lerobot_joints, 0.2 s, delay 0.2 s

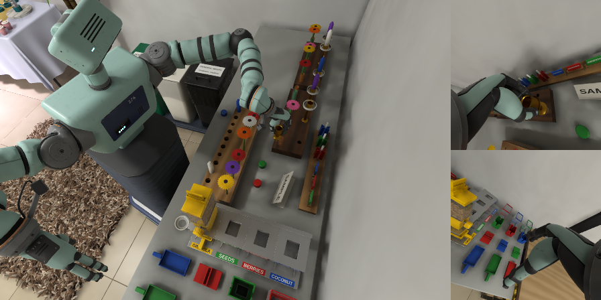R joints 44 127 -12 114 137 -75 51, 429 -366 392, -2 6 -100, 100 -2 -2, 81, tips 13 -10 103, 18 89 104, 3 90 105. L joints 92 63 -69 101 104 -124 145, 582 256 218, -1 0 -100, -68 -74 1, 22, tips 13 -22 104, 18 -56 105, 3 -56 105. Torso joints 192. Base. Camera 746 -255 898, -35 42 -84, 84 54 -7
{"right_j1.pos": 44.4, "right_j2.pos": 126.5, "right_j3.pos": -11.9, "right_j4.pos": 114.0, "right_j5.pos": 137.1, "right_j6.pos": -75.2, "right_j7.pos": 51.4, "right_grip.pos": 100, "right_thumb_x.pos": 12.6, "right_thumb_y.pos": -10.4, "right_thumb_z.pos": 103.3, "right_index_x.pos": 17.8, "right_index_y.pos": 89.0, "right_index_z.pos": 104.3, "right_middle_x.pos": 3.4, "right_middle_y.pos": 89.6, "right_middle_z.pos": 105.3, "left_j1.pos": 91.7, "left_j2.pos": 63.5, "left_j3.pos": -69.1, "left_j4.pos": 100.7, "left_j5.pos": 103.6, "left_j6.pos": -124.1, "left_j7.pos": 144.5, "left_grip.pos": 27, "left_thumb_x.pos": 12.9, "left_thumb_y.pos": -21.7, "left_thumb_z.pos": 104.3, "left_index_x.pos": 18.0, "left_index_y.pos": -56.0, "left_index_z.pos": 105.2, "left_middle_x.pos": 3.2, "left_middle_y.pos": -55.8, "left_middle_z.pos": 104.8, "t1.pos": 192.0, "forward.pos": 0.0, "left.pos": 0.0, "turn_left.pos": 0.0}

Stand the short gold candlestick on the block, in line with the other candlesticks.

{"right_j1.pos": 44.5, "right_j2.pos": 126.6, "right_j3.pos": -11.9, "right_j4.pos": 113.9, "right_j5.pos": 137.3, "right_j6.pos": -75.3, "right_j7.pos": 51.3, "right_grip.pos": 100, "right_thumb_x.pos": 12.6, "right_thumb_y.pos": -10.3, "right_thumb_z.pos": 103.3, "right_index_x.pos": 17.8, "right_index_y.pos": 89.0, "right_index_z.pos": 104.3, "right_middle_x.pos": 3.4, "right_middle_y.pos": 89.6, "right_middle_z.pos": 105.3, "left_j1.pos": 85.3, "left_j2.pos": 63.2, "left_j3.pos": -67.1, "left_j4.pos": 85.0, "left_j5.pos": 93.5, "left_j6.pos": -116.1, "left_j7.pos": 135.3, "left_grip.pos": 8, "left_thumb_x.pos": 13.7, "left_thumb_y.pos": -36.6, "left_thumb_z.pos": 100.2, "left_index_x.pos": 17.5, "left_index_y.pos": -46.6, "left_index_z.pos": 102.6, "left_middle_x.pos": 3.5, "left_middle_y.pos": -51.2, "left_middle_z.pos": 103.0, "t1.pos": 191.2, "forward.pos": 0.0, "left.pos": -0.1, "turn_left.pos": 0.0}
